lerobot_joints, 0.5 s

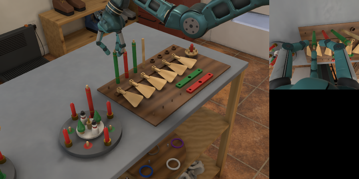R joints -25 46 67 27 -82 139, 579 289 162, 0 0 -100, -34 -94 0, 34, tips 0 -25 152, 22 12 152, -22 13 152. Torso joints 724. Base. Camera -298 685 690, 70 -38 -60, -51 -86 -5
{"j1.pos": -25.2, "j2.pos": 45.7, "j3.pos": 66.6, "j4.pos": 26.9, "j5.pos": -82.4, "j6.pos": 138.9, "grip.pos": 23, "thumb_x.pos": 0.0, "thumb_y.pos": -25.0, "thumb_z.pos": 152.0, "index_x.pos": 21.6, "index_y.pos": 12.5, "index_z.pos": 152.4, "middle_x.pos": -21.9, "middle_y.pos": 12.6, "middle_z.pos": 152.5, "t1.pos": 724.5, "forward.pos": 0.0, "left.pos": 0.0, "turn_left.pos": 0.0}

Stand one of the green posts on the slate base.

{"j1.pos": -25.2, "j2.pos": 45.1, "j3.pos": 65.4, "j4.pos": 27.0, "j5.pos": -80.7, "j6.pos": 138.0, "grip.pos": 12, "thumb_x.pos": 0.0, "thumb_y.pos": -17.1, "thumb_z.pos": 152.5, "index_x.pos": 14.2, "index_y.pos": 8.5, "index_z.pos": 152.4, "middle_x.pos": -13.7, "middle_y.pos": 7.5, "middle_z.pos": 152.5, "t1.pos": 724.5, "forward.pos": 0.0, "left.pos": 0.0, "turn_left.pos": 0.0}
